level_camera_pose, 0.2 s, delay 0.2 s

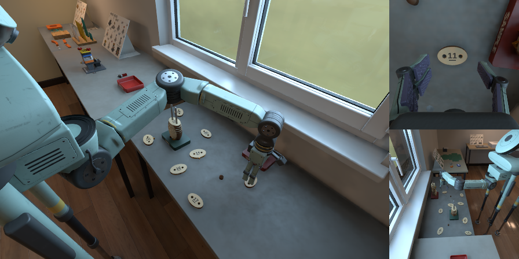R 243 630 467, 0 100 0, 67 0 74, 81. Base. Camera 697, 1 66 75, 100 -1 0
R561658367500600500567500574081 B500500500

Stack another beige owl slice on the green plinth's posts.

R560666366
